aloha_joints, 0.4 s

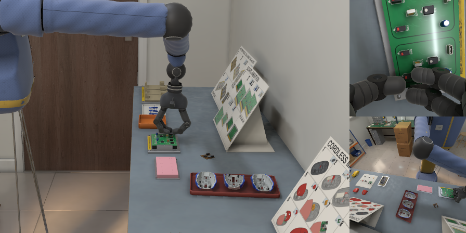R joints 89 3 -110 86 -70 3 12, 707 166 811, -5 0 -100, -95 32 5, 3, tips 0 -14 158, 15 14 160, -15 8 159. Torso joints 739. Base. Camera 327 -2058 1554, 17 94 -29, 99 -17 2
[1.550, 0.048, -1.925, 1.504, -1.218, 0.048, 0.212, 0.02, 0.000, -0.014, 0.158, 0.015, 0.014, 0.160, -0.015, 0.008, 0.159, 0.739, 0.000, 0.000, 0.000]

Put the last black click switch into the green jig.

[1.553, 0.052, -1.920, 1.510, -1.218, 0.046, 0.214, 0.06, 0.000, -0.017, 0.158, 0.015, 0.018, 0.161, -0.015, 0.012, 0.159, 0.739, 0.000, 0.000, 0.000]
